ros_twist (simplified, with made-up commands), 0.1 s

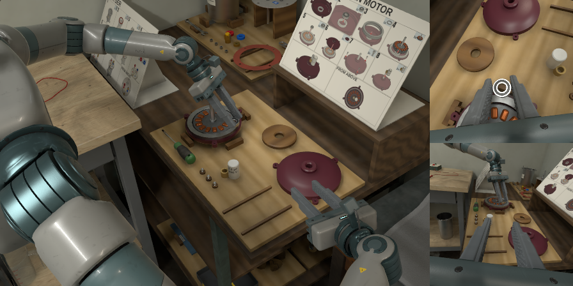R 563 -233 252, 19 95 -26, 98 -20 0, 40. L 672 219 112, 29 -49 -82, -87 -50 0, 34. Base. Camera 50 -782 1055, 36 66 -66, 84 -54 -8

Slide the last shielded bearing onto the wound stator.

right_twist: {linear: {x: 0.000, y: 0.000, z: 0.000}, angular: {x: 0.00, y: 0.00, z: 0.00}}
right_gripper: {position: 0.040}
left_twist: {linear: {x: -0.033, y: 0.183, z: 0.130}, angular: {x: -0.02, y: 0.02, z: 1.08}}
left_gripper: {position: 0.001}
cmd_vel: {linear: {x: 0.000, y: 0.000}, angular: {z: 0.00}}
